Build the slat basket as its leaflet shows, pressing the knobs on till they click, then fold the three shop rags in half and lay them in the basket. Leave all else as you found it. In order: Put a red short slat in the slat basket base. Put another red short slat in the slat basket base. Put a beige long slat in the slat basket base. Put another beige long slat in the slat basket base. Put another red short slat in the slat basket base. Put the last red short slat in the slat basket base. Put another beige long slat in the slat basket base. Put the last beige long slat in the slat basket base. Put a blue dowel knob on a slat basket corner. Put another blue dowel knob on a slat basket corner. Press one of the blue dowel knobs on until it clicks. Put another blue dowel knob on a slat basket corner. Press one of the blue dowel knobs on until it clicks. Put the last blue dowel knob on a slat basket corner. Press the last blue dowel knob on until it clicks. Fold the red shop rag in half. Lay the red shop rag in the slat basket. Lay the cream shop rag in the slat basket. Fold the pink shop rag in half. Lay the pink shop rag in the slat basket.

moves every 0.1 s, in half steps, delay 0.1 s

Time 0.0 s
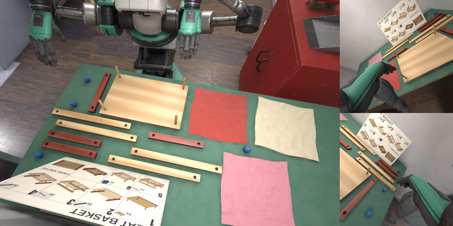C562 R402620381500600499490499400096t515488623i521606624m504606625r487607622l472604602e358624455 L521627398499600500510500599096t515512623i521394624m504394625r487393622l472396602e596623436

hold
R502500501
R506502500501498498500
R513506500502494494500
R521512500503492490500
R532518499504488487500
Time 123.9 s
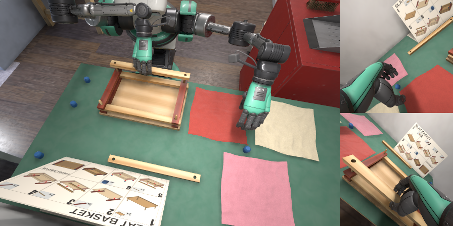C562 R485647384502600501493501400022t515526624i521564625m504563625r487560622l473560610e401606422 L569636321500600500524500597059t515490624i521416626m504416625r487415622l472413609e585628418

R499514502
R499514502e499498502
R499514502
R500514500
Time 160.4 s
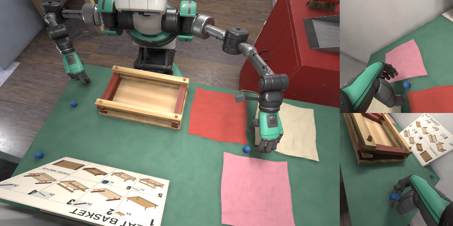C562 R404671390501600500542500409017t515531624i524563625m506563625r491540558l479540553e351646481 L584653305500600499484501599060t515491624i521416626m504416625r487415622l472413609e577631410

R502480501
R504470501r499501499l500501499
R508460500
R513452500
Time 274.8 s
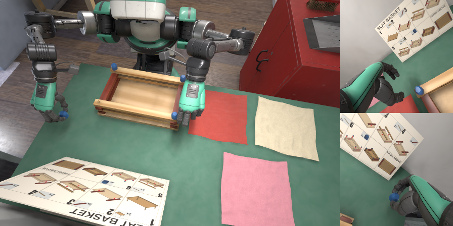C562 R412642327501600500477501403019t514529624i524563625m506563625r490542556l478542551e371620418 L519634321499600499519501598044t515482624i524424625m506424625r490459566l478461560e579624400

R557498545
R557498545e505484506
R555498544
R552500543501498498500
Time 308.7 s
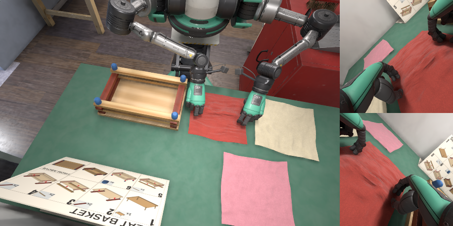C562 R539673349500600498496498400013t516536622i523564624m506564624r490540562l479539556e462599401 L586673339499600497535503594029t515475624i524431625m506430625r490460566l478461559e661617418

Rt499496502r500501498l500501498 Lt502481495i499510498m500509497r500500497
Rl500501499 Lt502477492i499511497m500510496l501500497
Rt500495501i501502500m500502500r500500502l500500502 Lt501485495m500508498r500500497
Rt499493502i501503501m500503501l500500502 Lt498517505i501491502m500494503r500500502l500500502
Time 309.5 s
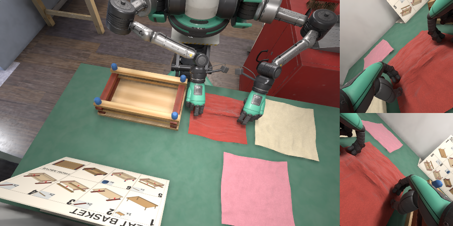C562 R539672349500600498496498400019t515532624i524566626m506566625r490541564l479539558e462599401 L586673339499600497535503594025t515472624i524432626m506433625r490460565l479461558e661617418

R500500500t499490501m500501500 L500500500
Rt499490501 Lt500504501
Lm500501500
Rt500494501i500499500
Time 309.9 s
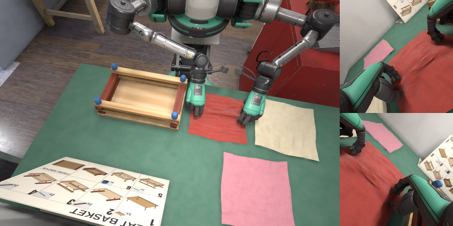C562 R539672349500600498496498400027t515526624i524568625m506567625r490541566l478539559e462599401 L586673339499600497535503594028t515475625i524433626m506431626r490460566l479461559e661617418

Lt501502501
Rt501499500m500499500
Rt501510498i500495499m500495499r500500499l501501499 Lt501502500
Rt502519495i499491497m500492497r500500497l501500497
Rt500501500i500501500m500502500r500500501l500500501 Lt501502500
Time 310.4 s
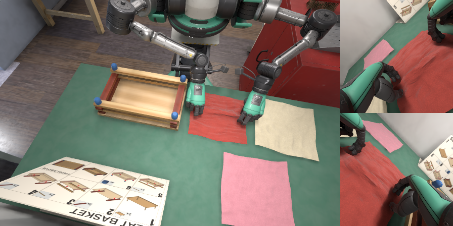C562 R539672349500600498496499400022t515527624i524565625m506564624r490541565l479539559e462599401 L586673339499600497535503594027t515475625i524433626m506432625r490460566l479461559e661617418

hold
Rm500505502r500500502l500500502 Lt501501500
hold
Rt500497501
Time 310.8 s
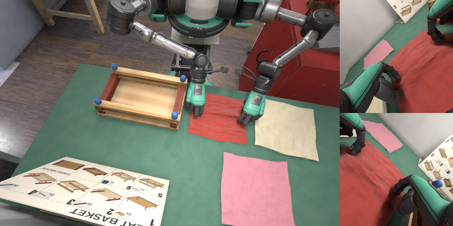C562 R539672349500600498496498400024t515528624i524567625m506567625r490540566l478539560e462599401 L586673339499600497535503594027t515475624i524433626m506432625r490460566l479461559e661617418

R500500500498500499500t500497501 L500500500498500501500
L500502500
R499502502496500501500 L499502502496500501500t501500500
R501502502495500503500t501497501 L501502504496500501500
R501502504 L501504504496500501500t501499500
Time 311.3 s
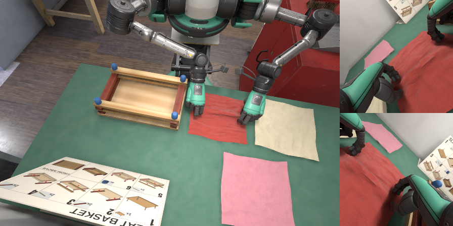C562 R539672349500600497496497400025t515527624i524567625m506567625r490540566l479539560e462599401 L586673339499600495535505594028t515475624i524433626m506432625r490460566l479461559e661617418

R501504504498500499500 L500504506
R500504506 L501504509
R502504507500500500500t501495501 L503504511
R502504507 L503502511t502503501
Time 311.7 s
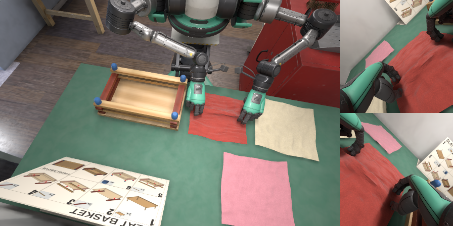C562 R539672350500600495496495400024t515529624i524567625m506567625r490540566l479539560e462599401 L587673340499600494535507593024t514471624i524433626m506432625r490460566l479461559e662618420

R503504509t501493501 L501502511t502505502
R501502509t501492501 L501502511t502506502
R501502509 L502502513t501508502
R501502509t501492501 L502502513
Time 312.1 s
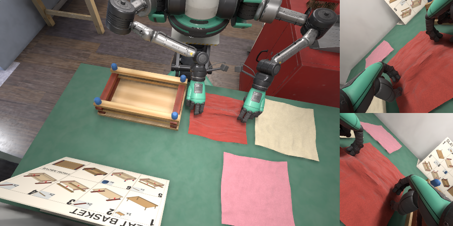C562 R540672351500600495496495400023t515529624i524567625m506567625r490540566l479539560e462599401 L587673341498600493535507593021t515469624i524433626m506432625r490460566l479461559e663618421

R501504509t501492501 L502504513t501509502
R502504507 L503504511t501510502
R502504507 L503504511
R503504509t500492501 L502504513t501511501
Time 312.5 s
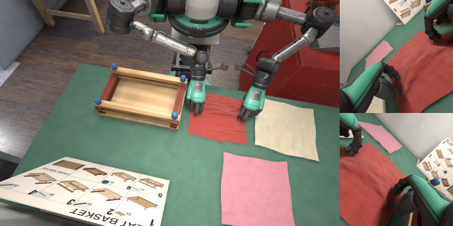C562 R540672352500600495496495400025t516527624i524567625m506567625r490540566l479539560e462598401 L587673344498600493535507593022t516470624i524433626m506432625r490460566l479461559e664618423

R503502509 L504504514t500511501
R501502509 Lt500511501
Rt500492501 L502504507t500511501
hold
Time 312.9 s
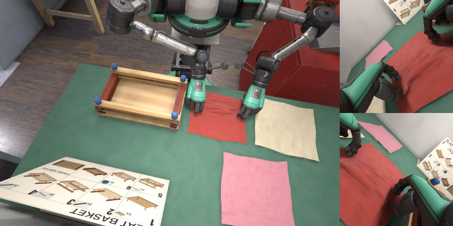C562 R540672353500600495496495400026t516526624i524567625m506567625r490540566l479539560e462598401 L588673345498600493535507593025t516473624i524433626m506432625r490460566l479461559e665618424

R501504502t499493501 Lt499510501
hold
Rt499494501
hold
Lt499508501
L501502502
Rt499493501i500501500m500502500 L501498502t499510501i500498500m500499500
L502496501
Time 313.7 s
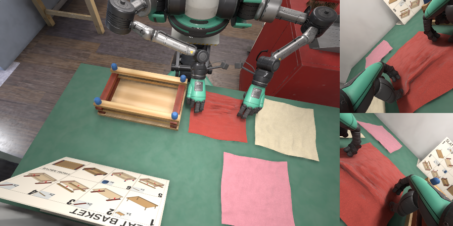C562 R540672353500600495496495400027t515525624i524567625m506567625r490540566l479539560e462598401 L588673346498600494535507594028t516475624i524433626m506432625r490460566l479461559e665618425

Rt499490501i500504500m500504500 L501494498t499510500i500496500m500497500
R500504500t499489501i500503500 L498494493m500497500
R499504498t499487501i500504500m500503500 L497496489t499505500i500496500m500496500
R499504498t499487501i500503500m500503500 L496498486t500497500m500497500
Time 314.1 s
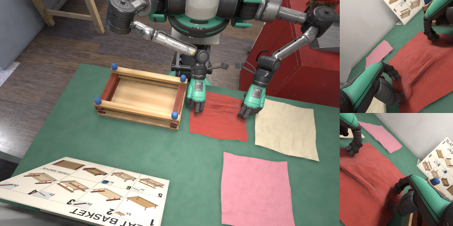C562 R540672353500600495496495400033t515523624i524571625m506571625r490540566l479539560e462598401 L588672345498600494535506594042t515486625i524429626m506429625r490460566l479461559e665618424

R498504499t500487500i500503500m500503500 L498500487t500496500i500496500m500496500
R498504499t499486500i500503500m500503500 L497500489
R498506499 L497500489
R500506500 L497502491m500499500
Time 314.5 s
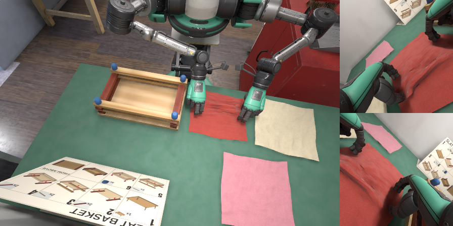C562 R540672352500600495496495400044t515516625i524575625m506575625r490540566l479539560e462599401 L587672342498600494535507593043t515483625i524425626m506425626r490460566l479461559e664618422

R500506500m500501500 L498504493
R499506502t499493500 L501506498
Rt500494500 L500506500
Rt500496500 L500506500
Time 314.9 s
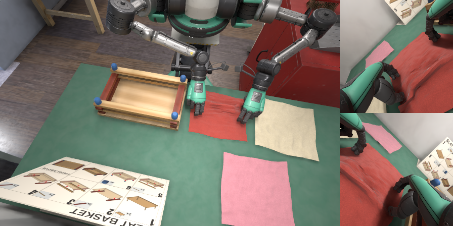C562 R540672351500600495496495400047t515514625i524575625m506576625r490540566l479539560e462599401 L587673341498600494535507593043t515483625i524425626m506424626r490460566l479461559e663618421

L500508500
Rt499497500 Lt501499500
L502508501t501499499
Rt499497500
Rt499498500
Lt501499500
R498504499t499499501 L501504498
R499504498t500502500i500498500m500498500 L499504496t501497501i500502500m500502500
R499504496t500503500 L500504494t501496500i500503499m500503499r500500499
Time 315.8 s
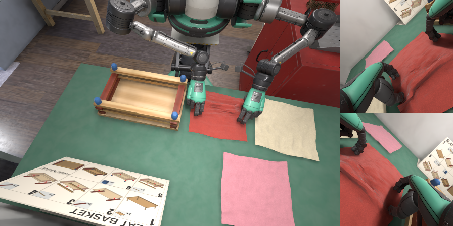C562 R540672352500600495496495400045t515515624i524575625m506576625r490540566l479539560e462599401 L587673341499600494535506593043t515483624i524425626m506424626r490460566l479461559e663618421

R497504495t500501500i500499500m500499500 Lt500499501i500501500m500501500r499500500
R498504493t500506500i500498500m500497500 L499506496t500498500i500501500m500501500
R498504493i500496500m500496500 L498506493t500493499i500502500m500502500r500500499l500500499
R498504493t500503500i500499500m500499500 Lt500495500i500503500m500503500r501500500l501500500
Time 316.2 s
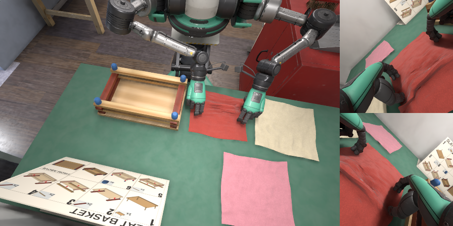C562 R540672351500600495496495400045t516514625i524573625m506574625r490540566l479539560e462599401 L587673341498600494535506594043t515485625i524426625m506426625r490460566l479461559e662618420

Rt500508499i500498500m500498499r500500499l500500499 L500506494t500498500i500505500m500505500l501500500
R496506493t500502499i500497500m500497500r500499500l501500500 L500506494t500494500i500501500m500501500
R497506491t500506499i500498500m500498500r500500499 L500506494t500498500m500501500r499500500
Rt500502500m500500501r500500501 L500506494i500501500m500501500
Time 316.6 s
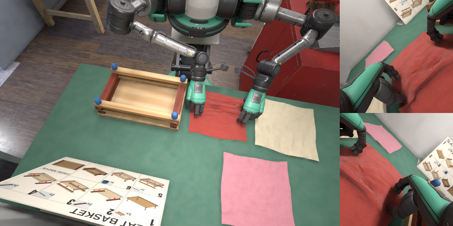C562 R540672350500600495496495400040t515515624i524570625m506570625r490540566l479539559e462599401 L586673340499600494535506594041t515486625i524431625m506431625r491460566l479461559e662618419

R498504493t499502500i500495500m500496500 L500506492t500492499i500503500m500503499
R498504493m500495500 L500506492t500496499m500503500
R498504493i500495500m500495500 L500506492t500497499i500505500m500505500
R498504493t499504500i500499500m501500500 L498506493t500498500i500505500
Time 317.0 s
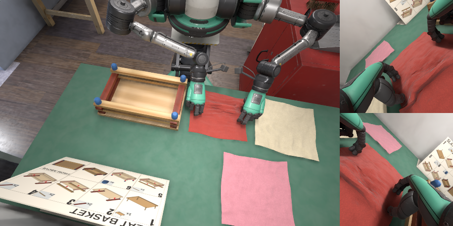C562 R539672349500600495496495400038t516513624i524565625m506566625r490540567l479539560e462599401 L586673339499600494535506594039t515487625i524432625m506433625r490460566l479461559e662618419

R497504491t500509499i500498499m500499499r500500499l500500499e504498499 L498506493i500505500m500505500
R497504491t499506500i500497500m500496500l500501500e504498499 L498506493t500497500i500505500m500505500
R497504491t500503500i500496500e504498499 L500506492t500496500i500505500m500505500
R498504493m500496500 L500506492i500505500m500505500
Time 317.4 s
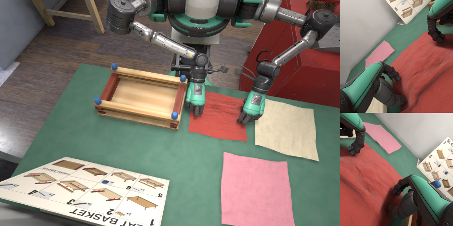C562 R539672348500600495496495400032t515516624i524563625m506564625r490540566l479539559e462599401 L586673338499600494535506594037t515491624i524438625m506438625r490460566l479461559e661618418

R498504493t500501500i500495500m500495500 L500506492t500495500i500505500m500505500
Rm500495500l500499500 Li500505500m500505500
Ri500495500m500495500 Li500505500m500505500
Ri500495500m500495500 Lt499494500i500506500m500505500
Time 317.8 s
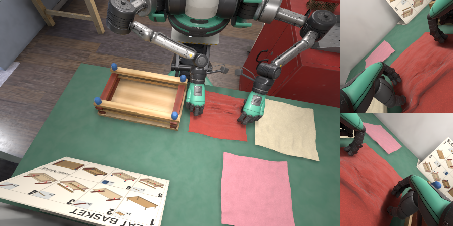C562 R539672348500600495496495400029t516513625i524557625m506558625r490540566l479539560e462599401 L586673337499600494535506594034t516493624i524444626m506445625r490460566l479461559e661618417

Ri500495500m500495500 Li500506500m500505500
Ri500495500m500495500 Li500506499m500505500
Ri500495500m500495500 Lt499491500i499502499m500501499
Ri500495499m500495500 Lt500484499i498504499m500502498r500500499l500500499
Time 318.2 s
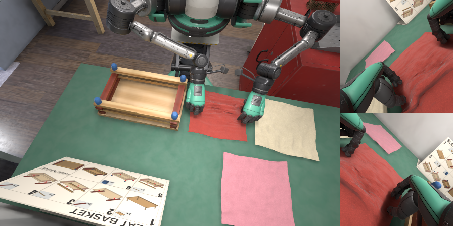C562 R539672348500600495496495400024t516513625i524552626m506552625r490540566l479539560e462599401 L586673337499600494535506594027t516493624i524451625m506451626r490460566l479461559e661618417

Rt500512499i499497499m500498499 Lt500478498i498505498m499505497r500500497l500500497
Rt499508500i500498500m500498500 Lt500477497i499505498m499506497
Rt500509500i500499500m500499500 Lt501482498m499507498r500500497l501500497
Rt500512499i499497499m499496499r500500499l500501499 Lt501488498r500500497l501499498
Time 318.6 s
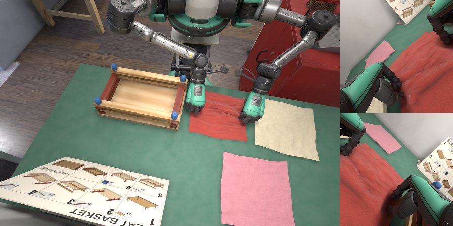C562 R539672348500600495496495400016t515516625i523547625m506548625r490540566l479539560e462599401 L586673337499600494535506594006t515477623i522457623m505456622r490460563l479461557e661618417

Rt500510499i500502500m500499499r500500501l500501500 Ll501499498
Rt500514498i499499499m500497498r500500499l500500499 Lt500491498r500500497l500500498
Rt501518497i499496499m500496498r500500497l501500497 Lt500490498l500500498
Rt501519496i499496498m499495497 Lr500499497l500500498
